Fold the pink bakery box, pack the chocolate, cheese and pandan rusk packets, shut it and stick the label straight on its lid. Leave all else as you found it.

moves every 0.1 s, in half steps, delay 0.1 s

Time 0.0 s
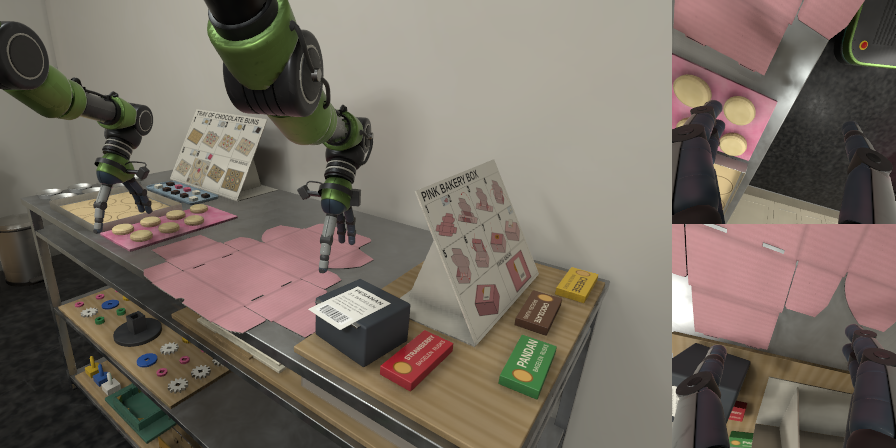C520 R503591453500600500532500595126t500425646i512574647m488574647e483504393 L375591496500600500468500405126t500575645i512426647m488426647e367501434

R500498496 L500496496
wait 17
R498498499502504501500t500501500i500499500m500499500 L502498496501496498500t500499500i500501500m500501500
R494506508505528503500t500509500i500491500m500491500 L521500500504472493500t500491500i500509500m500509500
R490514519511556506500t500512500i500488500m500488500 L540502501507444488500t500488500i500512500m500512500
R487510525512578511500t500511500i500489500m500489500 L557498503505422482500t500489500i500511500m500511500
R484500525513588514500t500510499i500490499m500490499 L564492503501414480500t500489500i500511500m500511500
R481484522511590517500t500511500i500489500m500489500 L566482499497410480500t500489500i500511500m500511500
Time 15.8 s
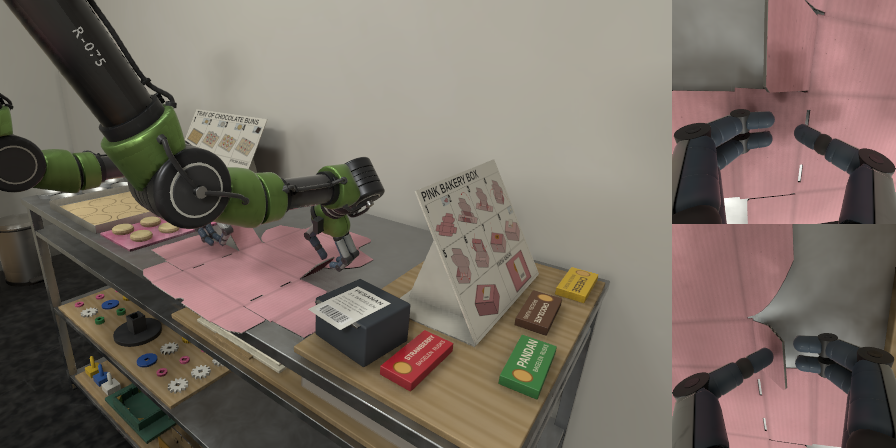C520 R500605468501597523577514437020t500481630i512518630m488518631e452538385 L430612501521598503573486434020t500519629i512482630m488482631e351546444

R460502528509498509500
R449490541516496517500
R440482547521494525500
R437480550527492530500
R437492550527492530500
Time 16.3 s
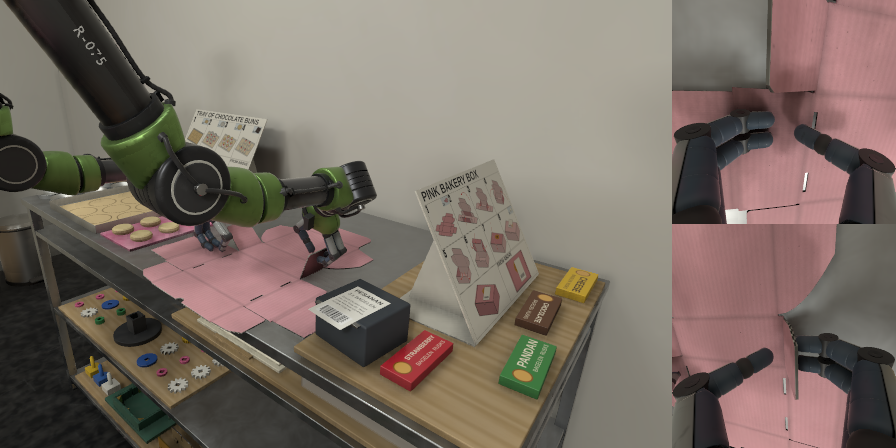C520 R491603475490595531576527441020t500481630i512518630m488518631e451537386 L429614501521598503573486433019t500519629i512482630m488482630e351546445

R438512548524494527500
R444532545516496520500
R457548534509498512500
R473552522 Lm500499502
R486538509
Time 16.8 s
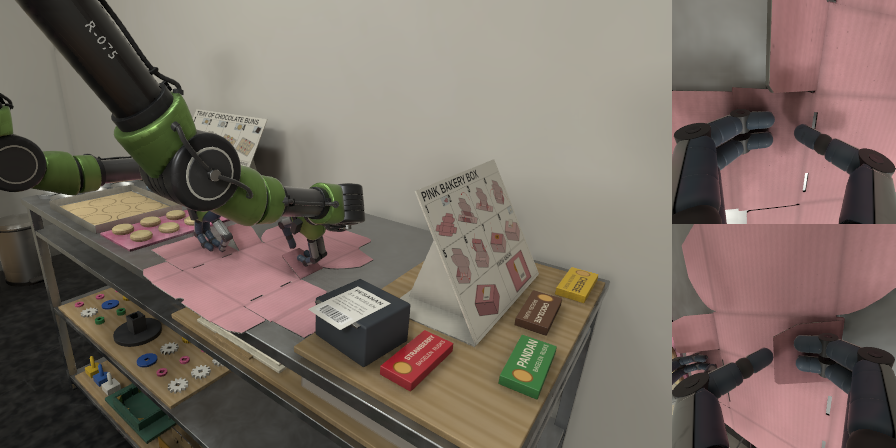C520 R480608485475587542573546449020t500481630i512518630m488518630e454534391 L429614501521598504573487433019t500519629i512482630m488482630e352546445

hold
hold
Lm500499502
Rm500501502
L499500497
L500474500
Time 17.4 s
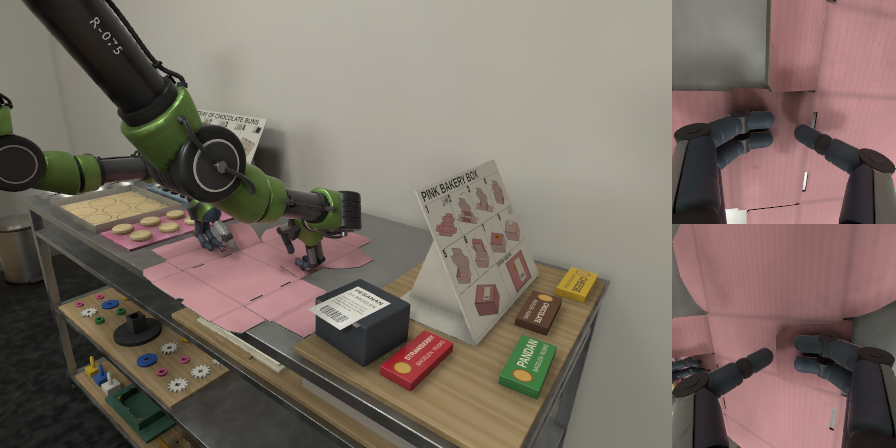C520 R479611485475587542573545448020t500481630i512518630m488517629e455532394 L429614501521598504573487433019t500519629i512482630m488482630e352546445

Rm500502502 L502436505
Rm500502503 L513412523
L524410540m500500499
Rm500503503 L541430563
L555452579
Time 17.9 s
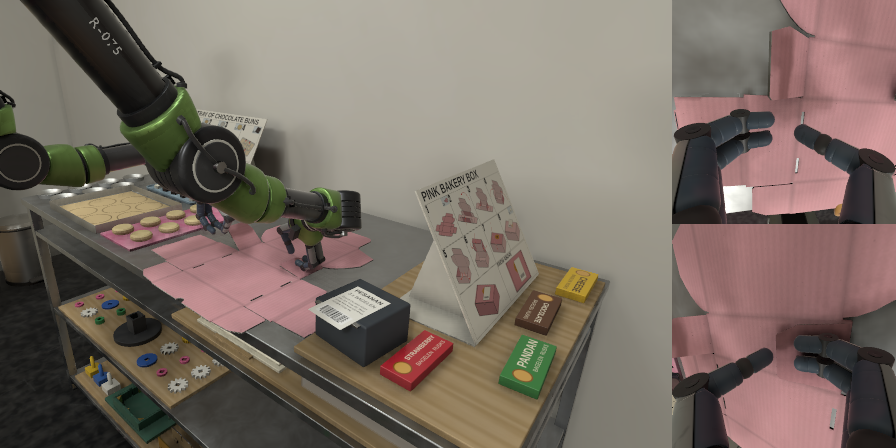C520 R479611485475588542573545448020t500481630i512518630m488517631e455533394 L432601505522598504573486433020t500519629i512482630m488482632e353546446

L550492579m500500499
L535530566
Rm500503502 L527548535497500496500
L529544502495500493500
L541520474490502485500
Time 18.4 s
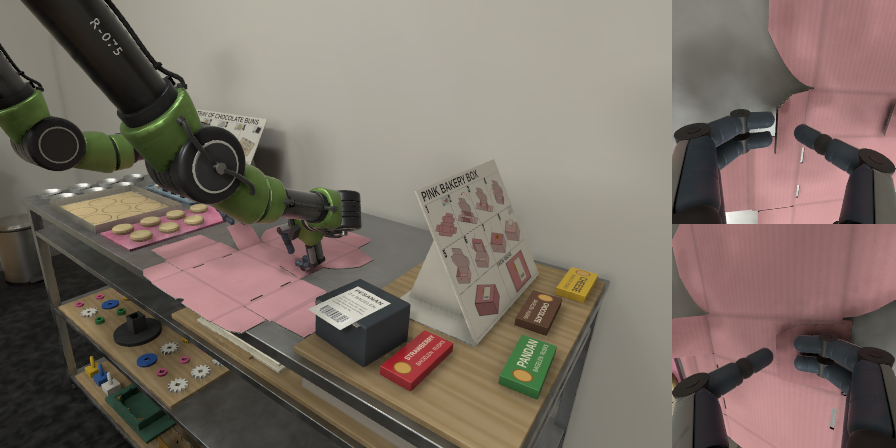C520 R479611485475588541573545448020t500481630i512518630m488517631e455533394 L440603518522598502573485434020t500519629i512482630m488482630e363540460

Rm500503502 L550496457484504480500
L559482450477506472500
L562484445474508468500
L560502444475508471500
L556524446479506475500
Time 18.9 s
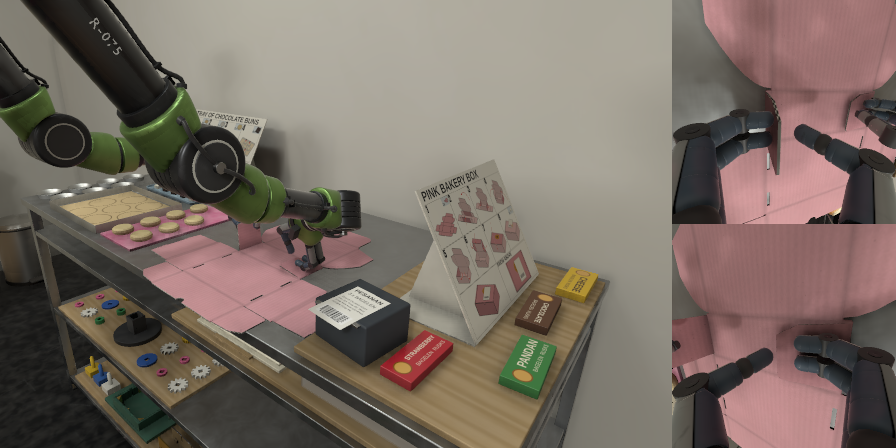C520 R479611485475588542573545448020t500481630i512518630m488517631e455533394 L452603509537592488567465434020t500519629i512482630m488481630e365539461

L545542458m500501500
Rm500503501 L532554470493500492500
L517546482497500496500
L506530492
Rm500504502
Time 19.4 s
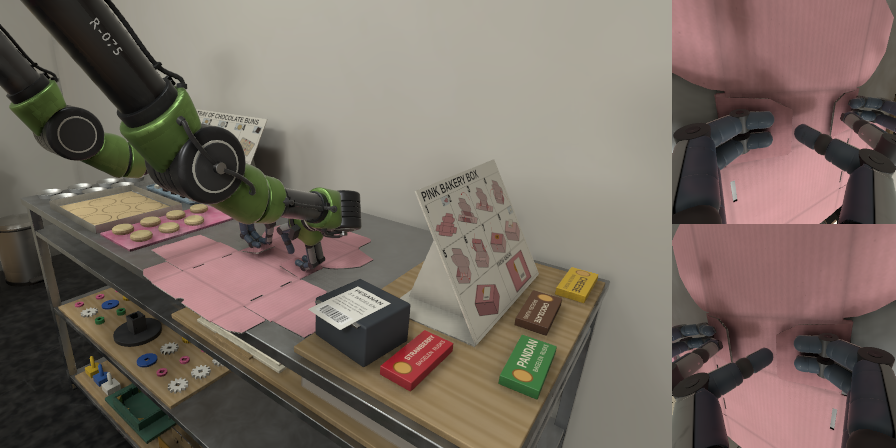C520 R479611485475588542573545448020t500481630i512518630m488517630e455533394 L459611502545587481562454436020t500519629i512482630m488482630e371536464

Lm500500501
hold
Lm500499502
R497500496
R500478496500500500500 Lm500498503
R506456489497502496500
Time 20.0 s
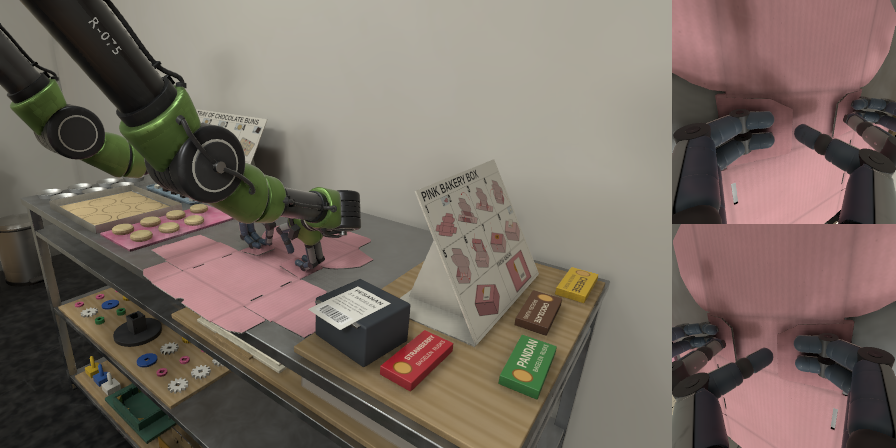C520 R479611485475588542573545448020t500481630i512518630m488519631e455533394 L459611502544588481562455436019t500519629i512482630m488484629e371535465

R517442484491504488500 Lm500497503
R525446475485504481500m500500501
R531462471479506475500m500499499 Lm500496503
R532478470477506474500m500498499 Lm500496503
R532492474481506476500m500498498
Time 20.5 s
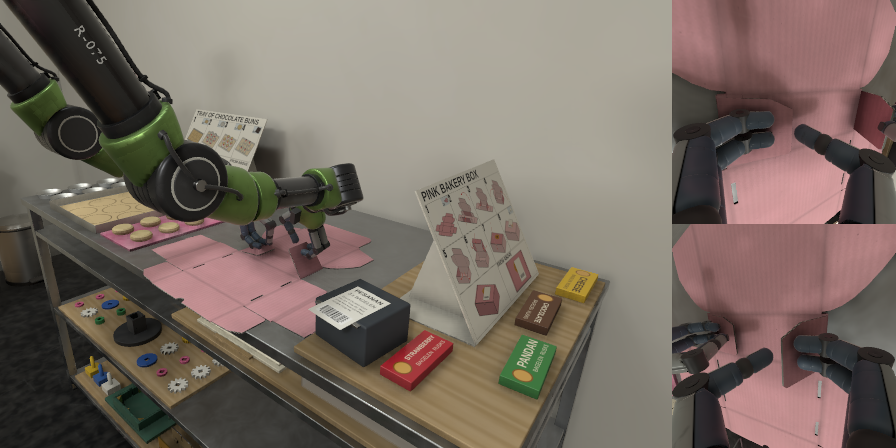C520 R483602481486593534576532443021t500481630i512518630m488520632e450537388 L459611502544588481562455436019t500519629i512482630m488484631e371535465

R527502476484506480500m500498499
R525508479484504483500 Lm500496502
R521508482487504486500
R516504488491502491500 Lm500495502
L500500496
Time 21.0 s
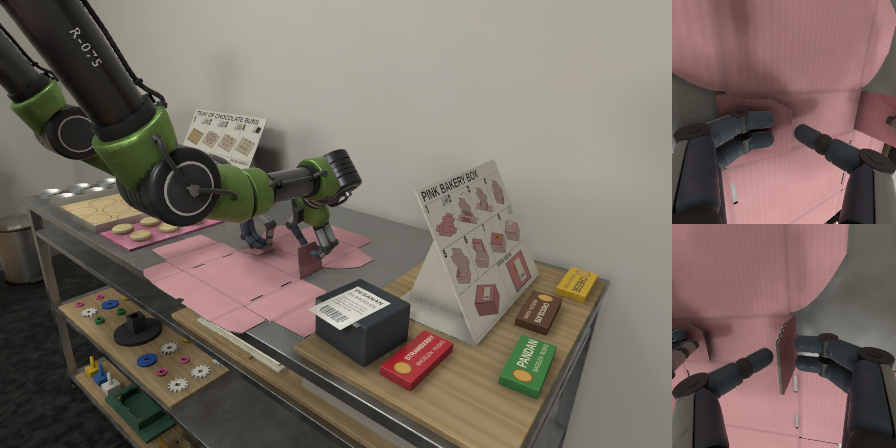C520 R489602477499597524577516438020t500481630i512518630m488518631e448538387 L460611502544588481562455436019t500519629i512482630m488483631e371535465

L496478498500500500500
L491456504503500504500
L481442515510498510500
L471444521517496518500
L466460525522494523500m500501500
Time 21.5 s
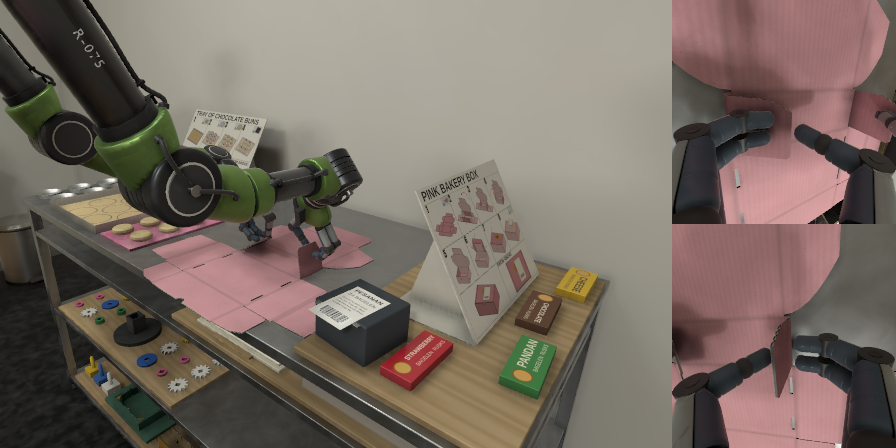C520 R490603476501597522577514437020t500481630i512518630m488518631e448538387 L458605503541590484564459435021t500519629i512482630m488479632e369537462

L468476526523494526500m500502498
L471492525519494524500m500503498
L474502523516496520500
L475508521516496517500
L477506517513496514500
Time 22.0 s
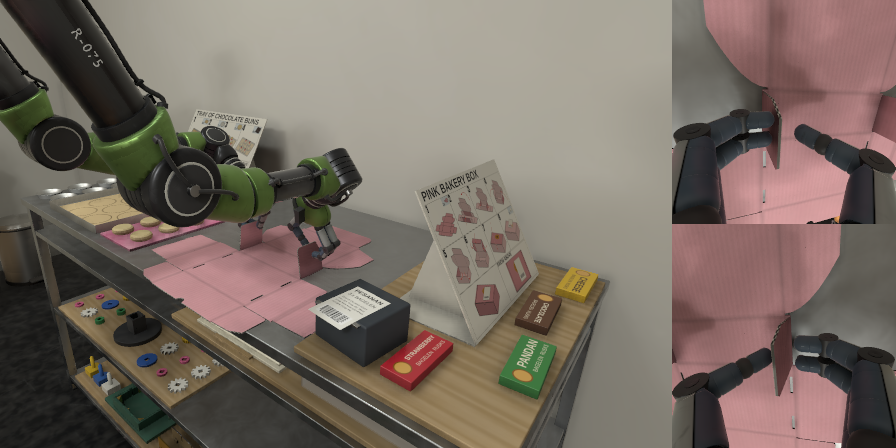C520 R490603476501597522577514437020t500481630i512518630m488518631e448538387 L452602509527596498572479433020t500519629i512482630m488481631e366539458

L483504511
L490500506504498505500
hold
hold
hold
L499500497
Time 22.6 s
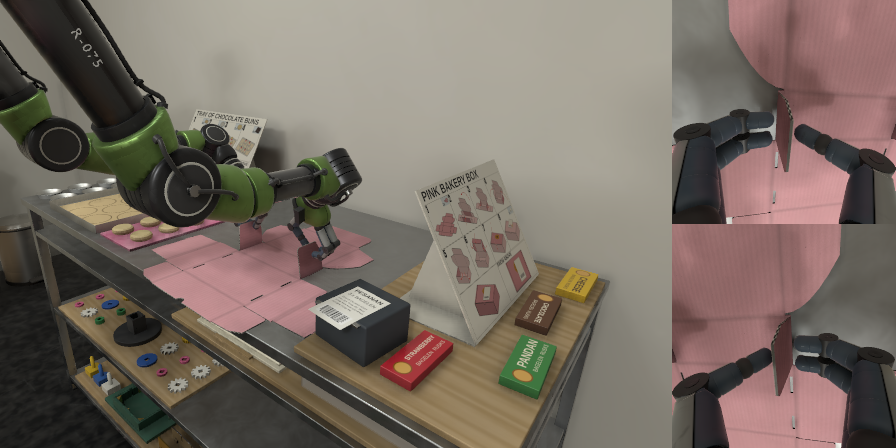C520 R490603476501597522577514437020t500481630i512518630m488518631e448538387 L449603511521598503574486434020t500519629i512482630m488482631e366540458

hold
hold
L500502496
hold
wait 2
R490466485 L488464489
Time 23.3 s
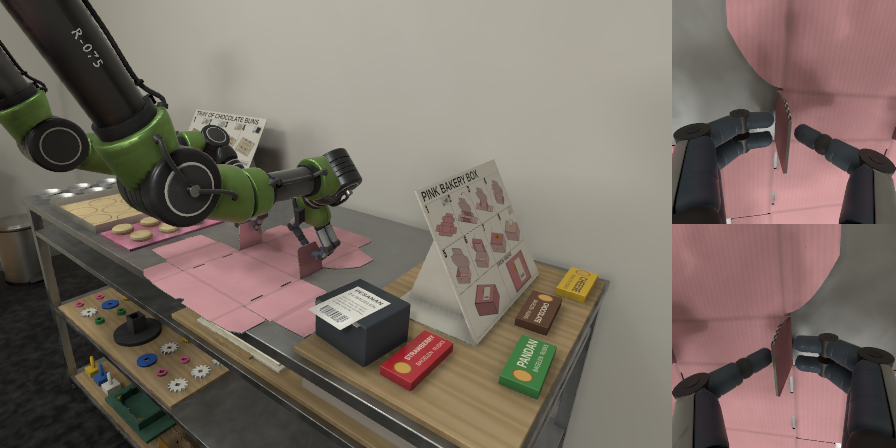C520 R490603476501597522577514437020t500481630i512518630m488518631e448538387 L449603511521598503574486434020t500519629i512482630m488482631e366540458

R476436469 L472432476
R459428437497500501500 L445424455
R442444410495500504500 L420440434498500504500
R433464389494500506500 L400462419495500504500
R430478381492500507500 L392478413494500506500
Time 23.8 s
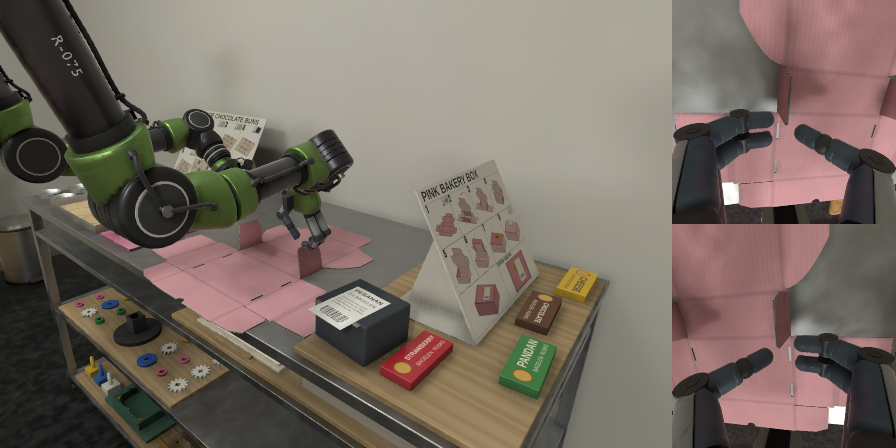C520 R483592466500598521577514437020t500481630i512518630m488518631e442543379 L440592504521598503574486434020t500519629i512482630m488482631e359543451

R432492377492500507500 L388490413492502507500
R436504375491500509500 L385502418491502509500
R444520372491500509500 L383518426488500509500
R450534373488500509500 L382534432488500509500
R458548375488500509500 L383548439488500509500
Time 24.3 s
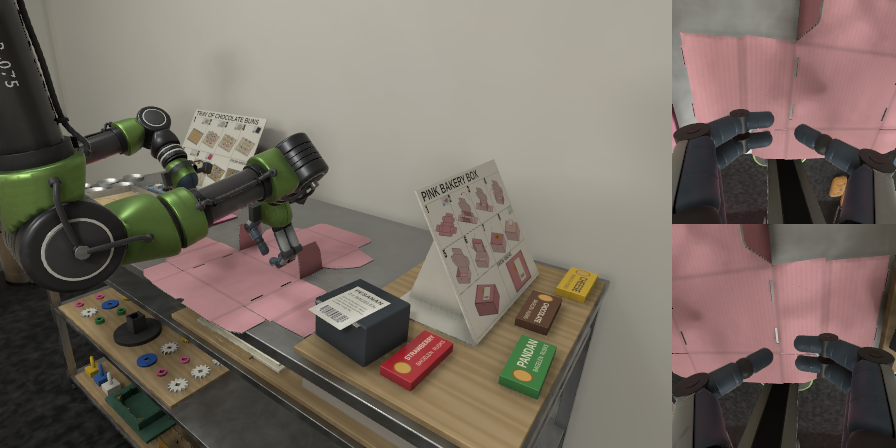C520 R471592441495599516576514436020t500481630i512518630m488518631e427548361 L417592487516599498574486434020t500519629i512482630m488482631e343548434

R464562385488500509500 L391562446490500510500
R475586412491500509500 L414586461491500509500
R487604441493500505500 L443606476
R493598471 L472600489
R497574489 L489576494
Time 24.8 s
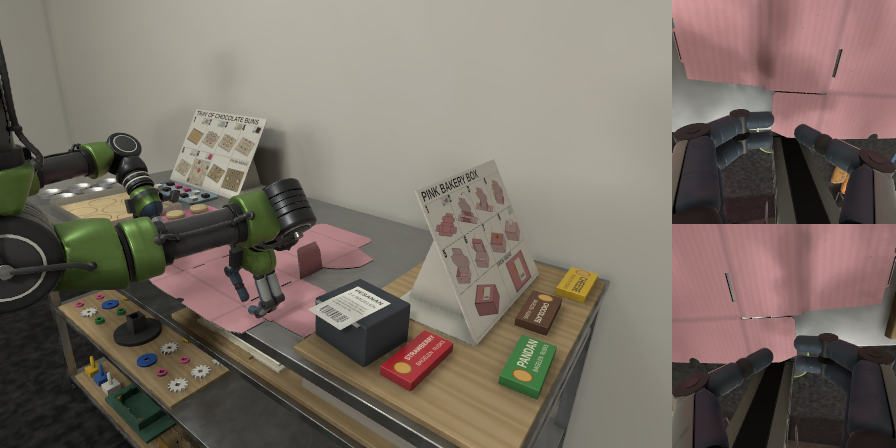C520 R465608422489599510575515435020t500481630i512518630m488518631e417548352 L399608478511599491575486435020t500519629i512482630m488482631e335548422

R496542498 L497542496
R496518500 L500518496
R492506502 L504504493
R486502506 L508500489
R487502507 L510500490
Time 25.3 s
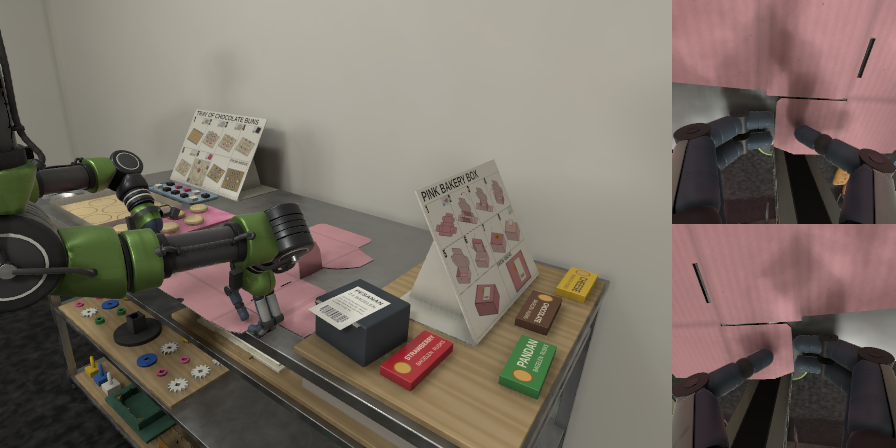C520 R464615422490599509575514435020t500481629i512518630m488518630e417548352 L399615478511599491575486435020t500519629i512482630m488482630e335548422

R490500506
R494492503 L505490496i500501500
R494480503i500499501 L505480496m500502500
R491466504i500498500 L506464492m500503500
R487452507i500497499m500497499 L510454490i500504499m500504499
